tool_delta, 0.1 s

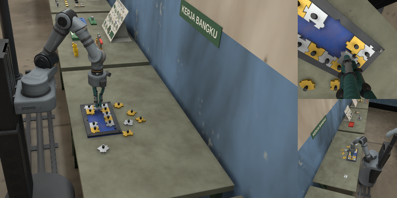R -226 1019 1598, 0 100 0, -99 0 -11, 12. Base. Camera 1074, 3 52 86, 100 -6 0

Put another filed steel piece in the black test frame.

R499499508500500500488 B500500500
